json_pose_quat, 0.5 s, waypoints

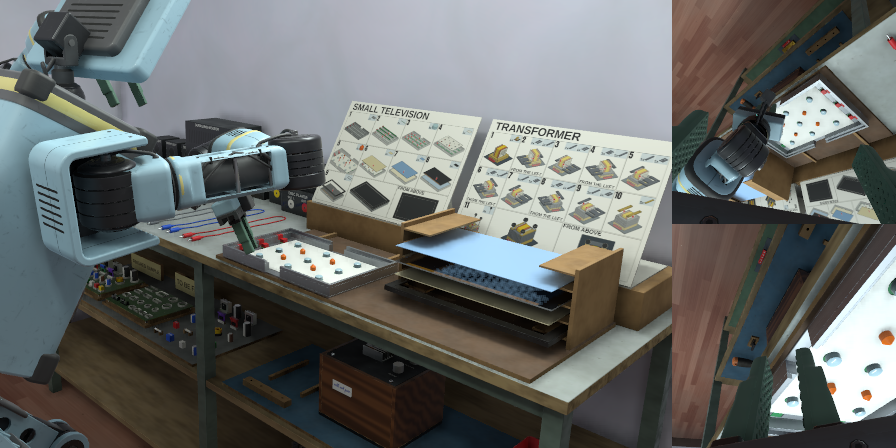R 483 -89 877, 24 -32 -91, 80 61 0, 20. L 368 194 1174, 16 -45 -88, 86 50 -9, 110. Base. Camera -454 -1230 1353, 70 66 -28, 69 -72 3
{"right": {"position": [0.483, -0.089, 0.877], "rotation": [0.185, 0.434, 0.876, -0.093], "gripper": 0.020}, "left": {"position": [0.368, 0.194, 1.174], "rotation": [0.187, 0.474, 0.846, -0.160], "gripper": 0.110}, "base": [0.000, 0.000, 0.000]}

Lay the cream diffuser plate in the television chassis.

{"right": {"position": [0.482, -0.089, 0.878], "rotation": [0.186, 0.435, 0.876, -0.093]}, "left": {"position": [0.367, 0.193, 1.174], "rotation": [0.187, 0.474, 0.846, -0.159]}, "base": [-0.112, -0.019, 0.002]}
